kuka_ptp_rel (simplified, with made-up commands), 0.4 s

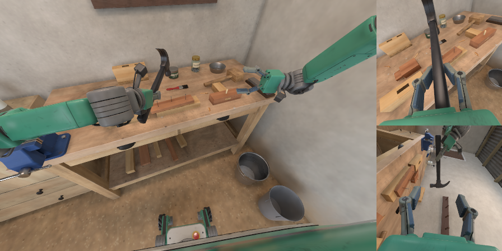R joints 126 25 -7 93 73 -90 -59, 537 -278 729, 17 99 0, 1 0 100, 76. L joints 73 32 102 128 21 82 74, 535 65 705, 84 -27 -47, -31 -95 0, 21. Torso joints 386. Base. Camera 123 -12 986, 64 -9 -76, -13 -99 0

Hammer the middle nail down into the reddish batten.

R: PTP_REL {A1 0.01, A2 -0.07, A3 0.10, A4 0.10, A5 0.08, A6 0.12, A7 -0.05}
R: GRIP(75.5)
L: PTP_REL {A1 0.13, A2 0.22, A3 0.11, A4 0.13, A5 0.25, A6 -0.05, A7 -0.06}
L: GRIP(0.0)
